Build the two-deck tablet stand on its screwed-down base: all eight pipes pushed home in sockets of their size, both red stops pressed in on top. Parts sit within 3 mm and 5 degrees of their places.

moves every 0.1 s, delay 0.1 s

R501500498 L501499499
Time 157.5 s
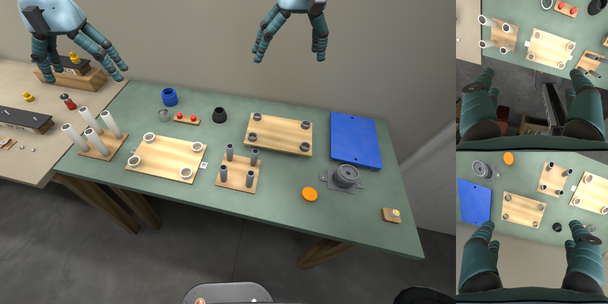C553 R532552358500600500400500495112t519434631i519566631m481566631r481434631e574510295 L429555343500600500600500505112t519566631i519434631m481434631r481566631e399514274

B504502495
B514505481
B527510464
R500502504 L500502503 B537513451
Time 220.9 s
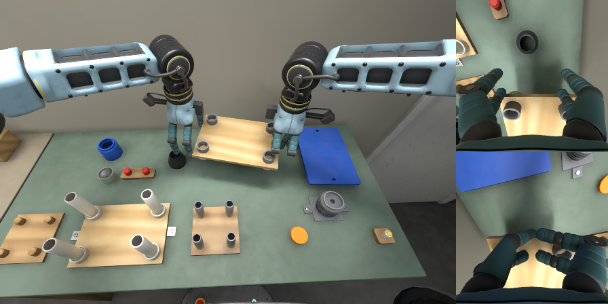C553 R533602334501600500482501402000t503500633i519513605m481513606r481487606e596528293 L472602341500600501517499599090t519553631i519447631m481447631r481553631e415537293

R448483467500495501500e470485511 L452484457499496500500e450491464
R448483466500495501500t495501497 L452484457499496500500e453492461
R448484466500495501500t495501497 L453484457499496499500
R448484466500496501500t495501497 L453484457499496499500m500500499
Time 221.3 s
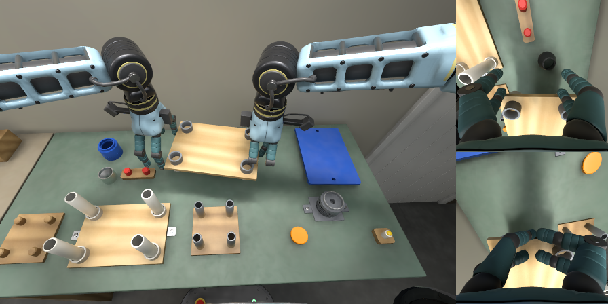C553 R519598324501600501487501401000t502500632i519513605m481513606r481487606e588524296 L456598328500600501513499599090t519553631i519447631m481447632r481553631e398534282

R448484466500496501500t495501497 L454484457499496500500
R448484466500496501500t495502497 L454484457499496500500
R448483466500495502500 L454484458499497500500
R448484466500495502500t495503497 L454485458499497500500
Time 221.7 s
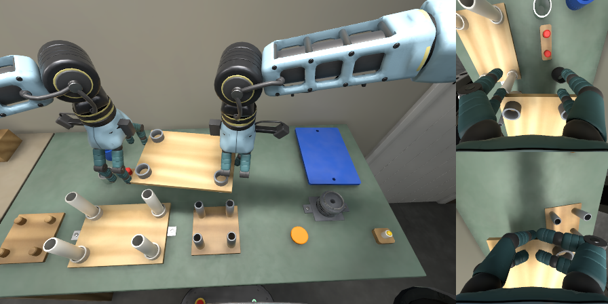C553 R506594316502600501490501400000t502500632i519513605m481513606r481487606e578520299 L443594317500600501509499600090t519553631i519447631m481447631r481553631e385534267

R448484466500495502500t495502498 L455485458499496500500r500503500
R448484466500496501500t495501498 L455485458499496500500
R448484466500496501500t495500498 L455484458499496500500
R448484466500496502500t495500497 L455485458499496500500
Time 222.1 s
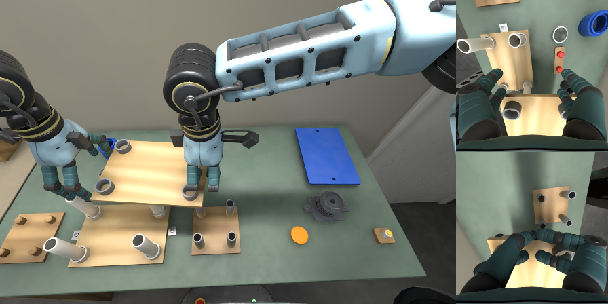C553 R489589305502600501495501400000t500501633i519513605m481513606r481487606e565517300 L427589303500600501504499600090t519553631i519447631m481447631r481553631e377540248

R448486466500496502500t496500497 L455487457499496500500
R448489466500496502500t496500496 L455491457499496500500r500502499
R449498467499495502500 L456499458499496501500e506531442
R452507470500495502500 L460508460499496501500e510530443
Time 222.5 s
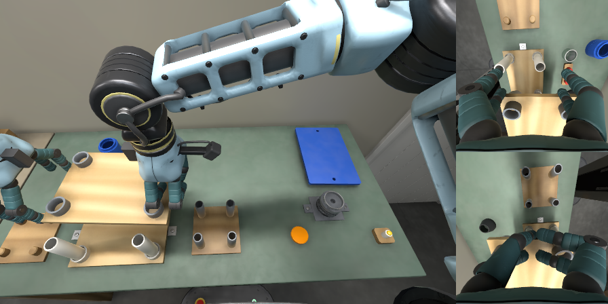C553 R474585295502600501499501400000t501500633i519513605m481513606r481487606e550516299 L412586291501600501500499600090t519553631i519447631m481447631r481553631e375548228

R463517478500495502500t496499497 L471517468500496500500e512521451
R475521486500495502500t496501496 L483522477499496500500
R487517493 L494518486
Rt496502496 L500510493
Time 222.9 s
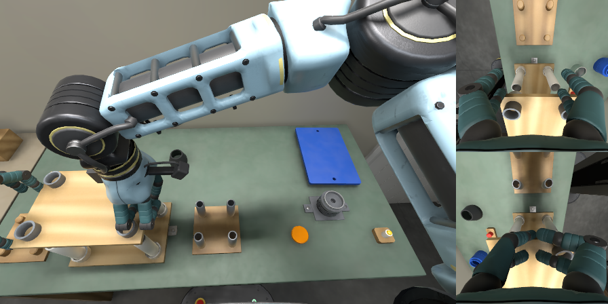C553 R464591289502600501504501400000t502500632i519513605m481513606r481487606e539519297 L402591282500600501495499600090t519553631i519447631m481447631r481553631e379556213

R497503498t496502497
hold
Rt495501498 Lr500503499
hold
